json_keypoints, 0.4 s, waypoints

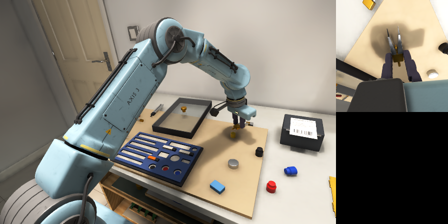R 682 -165 71, 11 -6 -99, -51 -86 0, 23. Base. Camera 16 -303 499, 72 50 -48, 51 -85 -12
{"arm": {"points": [669.1, -157.2, 189.8, 692.7, -146.5, 70.7, 670.8, -183.3, 70.7]}, "base": [0.0, 0.0, 0.000]}

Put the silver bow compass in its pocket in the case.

{"arm": {"points": [598.5, -64.6, 190.2, 613.5, -71.9, 71.0, 596.4, -82.3, 71.1]}}
